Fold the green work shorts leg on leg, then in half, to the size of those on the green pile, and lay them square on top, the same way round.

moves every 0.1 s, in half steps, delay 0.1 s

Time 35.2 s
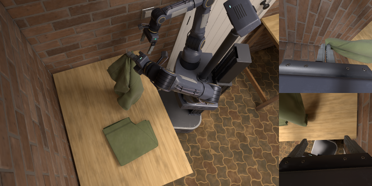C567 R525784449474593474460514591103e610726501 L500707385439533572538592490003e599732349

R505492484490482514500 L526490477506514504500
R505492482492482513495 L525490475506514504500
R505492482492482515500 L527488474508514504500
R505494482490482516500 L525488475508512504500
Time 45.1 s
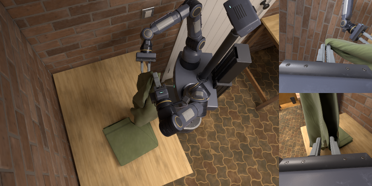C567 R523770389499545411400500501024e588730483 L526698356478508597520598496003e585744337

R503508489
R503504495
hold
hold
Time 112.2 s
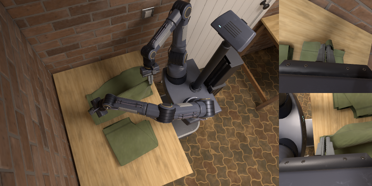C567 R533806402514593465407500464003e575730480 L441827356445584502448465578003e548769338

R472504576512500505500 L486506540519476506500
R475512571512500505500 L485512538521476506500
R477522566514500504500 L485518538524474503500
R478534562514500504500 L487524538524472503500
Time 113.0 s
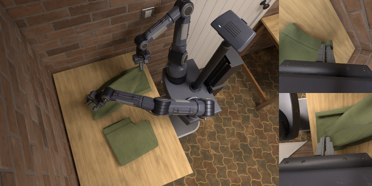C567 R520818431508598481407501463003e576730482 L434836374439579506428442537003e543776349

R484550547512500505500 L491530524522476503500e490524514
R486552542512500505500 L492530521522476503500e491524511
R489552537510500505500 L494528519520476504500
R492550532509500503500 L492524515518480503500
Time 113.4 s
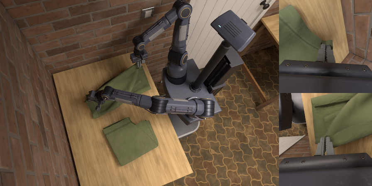C567 R516829441505599489407500463003e573729477 L431843379436577508424436513003e541780352

R494546525509500503500 L495522512515484501500
R496546520507502502500e468494460 L496520508513486500500
R497544518507502502500 L496516508511490501500
R499540515507500502500 L497514505509490501500
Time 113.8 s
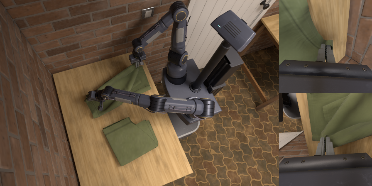C567 R514840447502600494407500463003e566728469 L430848383435576509424435498003e540783354

R501536515507500502500 L499514503506490500500
R501534510 L499512503506492500500
R502530508504500501500 L498508501506494500500
R504528505506500500500 L497504499504494501500
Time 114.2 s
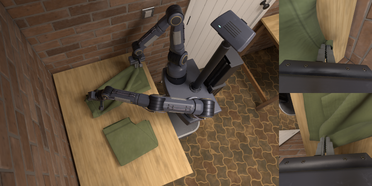C567 R513848449501600497407500463003e560729464 L429852385435575510424436490003e539785356

R503524503504502501500 L499504498504494501500
R504514501
L501498496501498502500
R506498500502500499500
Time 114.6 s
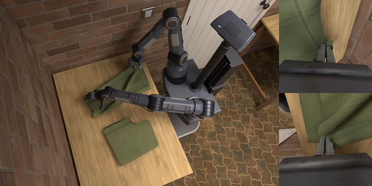C567 R513852450500600500407500463003e557729461 L429853385435575510425436486003e539786356

hold
hold
hold
R504490494499502498500 L501490491496504501500
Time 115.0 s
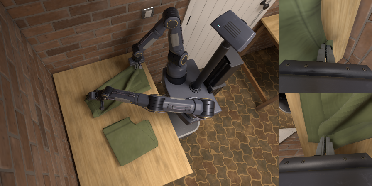C567 R513852450500600500407500463003e557729461 L429853385434575510425436485003e539786356

R506480492497502499500 L502484487492508501500
R507474489497502497500 L503480484488510502500
R506470487495500497500 L505480484487512500500
R508468485495500497500 L505478482485512501500
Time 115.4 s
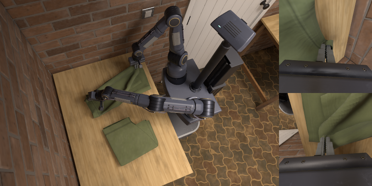C567 R513847448501600497407500463003e561728465 L430850383435575510424435496003e540784354

R508466485495502497500 L505478482485514501500
R507466483495502497500 L507478483485516501500
R508464480495500497500 L506476481484516501500
R510462478492500496500 L508476479484518501500
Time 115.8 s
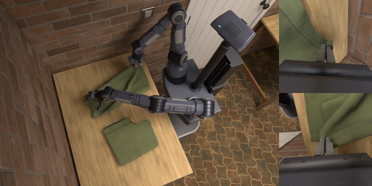C567 R514839445503600493407500463003e567728470 L431845380436576509425436514003e541781352

R510462478492500496500 L508476479482518502500
R509462476492500496500 L508476479482518502500
R508460474493502498500 L510474478481520500500
R510462474493502498500 L509474476479522501500
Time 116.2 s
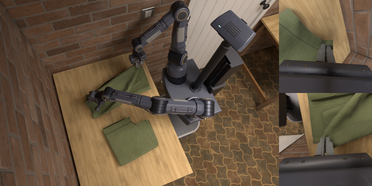C567 R515832441505599488407500464003e571729475 L432841377437577508427438529003e542778349

R512462471492500496500 L508476474479522501500
R511462469492500496500 L511478475479522501500
R513464468492500496500 L511478475479522501500
R515464468491500497500 L511478475479524499500
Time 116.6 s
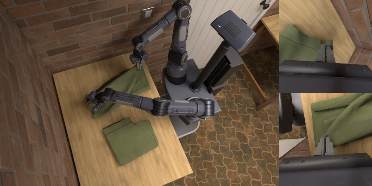C567 R517824434508598482407501464003e574729478 L434837372438578506434444550003e544775346

R515464463491500497500 L512480473478526497500
R516464459490500495500 L512478473478528497500
R517462456488500495500 L514478472478528497500
R519462454489500497500 L514480472478528497500
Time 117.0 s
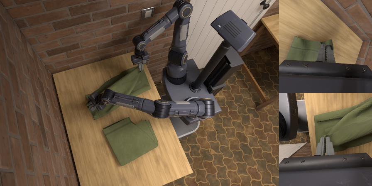C567 R521816426511596475407501464003e575730481 L436833366442581505445456571003e545773342

R521462449491500497500 L515480470478528497500
R522462446490500495500 L515480468478528497500
R524464446488500495500 L515482468478530497500
R524470446488500495500 L515484468476530497500e501502479
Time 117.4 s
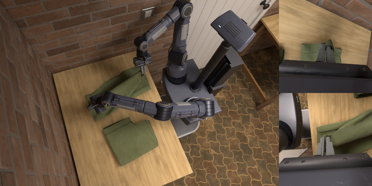C567 R525808415514593467407501464003e576730481 L439829360445584504462471588003e547772338

R526472443488500495500 L515486468475530495500e503502482
R526476443488500495500 L515488468475530495500e504500486
R524482444489500497500 L515490468478530497500e505498488
R526488443489500497500 L517494467477530495500e506500485
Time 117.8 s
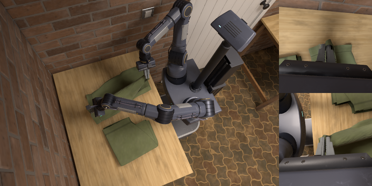C567 R530804403516590459407501464003e574730480 L442827353449586501482488598003e548771334

R523492448491500497500 L515496468480528496500e504500486
R515496468495500497500 L508498480487518498500
R507498489497500499500 L504500494
hold
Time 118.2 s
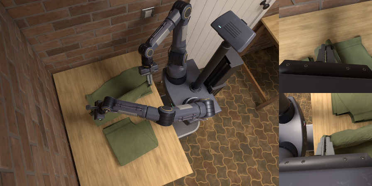C567 R533803395518588455407501464003e573729478 L444827349451587499496499600003e549771332

hold
hold
R511500475496500499500 L508500485492514496500
R520502451493500498500 L513502470484526495500
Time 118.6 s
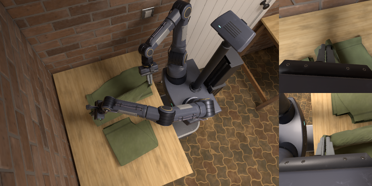C567 R534803394519587454407501464003e573729477 L444827348452588499500501600003e549771332

R525504441492500496500 L517506463481532494500
R525504441491500497500 L517508463481532494500
R525506441491500497500 L516508465481532494500
R525506441491500497500 L516508465481532494500
